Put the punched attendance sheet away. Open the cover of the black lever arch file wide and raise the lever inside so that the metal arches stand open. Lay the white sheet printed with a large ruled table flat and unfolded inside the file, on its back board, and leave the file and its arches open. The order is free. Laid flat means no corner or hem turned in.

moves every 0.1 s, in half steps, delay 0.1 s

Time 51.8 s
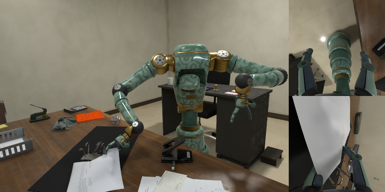C513 R454609451424548456458412475000t500503594i500507598e464553518 L603581461500600500404500474083t500550596i500451597e658540491

hold
R500498502
hold
hold
hold
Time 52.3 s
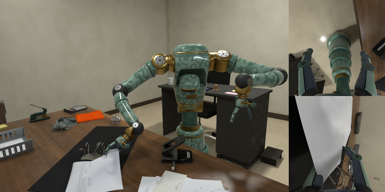C513 R454609451424548456458412475000t500503594i500507598e465554518 L603581461500600500404500474083t500550596i500451597e658540491

hold
hold
hold
hold
hold
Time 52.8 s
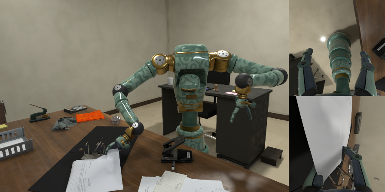C513 R454609451424548456458412475000t500503594i500507598e465554518 L603581461500600500404500474083t500550596i500451597e658540491

hold
hold
hold
hold
hold
hold
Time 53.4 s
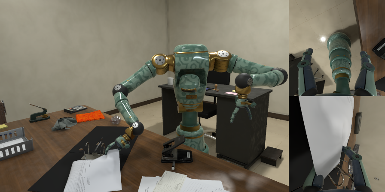C513 R454609451424548456458413475000t500503594i500507598e465554518 L603581461500600500404500474083t500550596i500451597e658540491

hold
hold
hold
Ri500460450
Rt500527472
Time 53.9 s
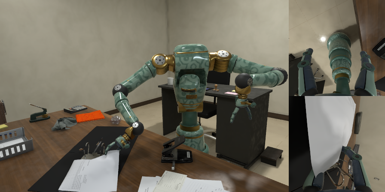C513 R454609451424548456458412475000t500504594i500507598e465554518 L603581461500600500404500474083t500550596i500451597e658540491

hold
hold
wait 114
R514484501500500498500
R528470503500500496500
R536464503503500494500
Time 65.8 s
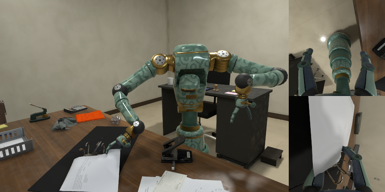C513 R456607451425549456457413475000t500504594i500507598e464553518 L603581461500600500404500474083t500550596i500451597e658540491

R538462502503500494500
R542464502502500496500
R546468504502500496500e503496486
R548474505e506500482
R548478505
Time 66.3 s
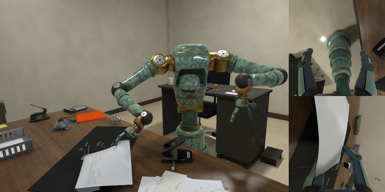C513 R467598451427554457454416473000t500504594i500507598e464551517 L603581461500600500404500474083t500550596i500451597e658540491

R550480505
R552482505
R552484507
R552486507
R546488504
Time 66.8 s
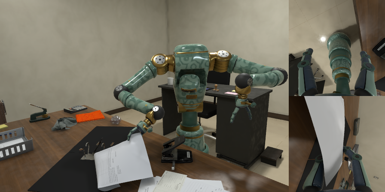C513 R481594452427554457454416473000t500504594i500507598e467554513 L603581461500600500404500474083t500550596i500451597e658540491

R538490504
R522492504
hold
hold
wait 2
R500482502502500496500
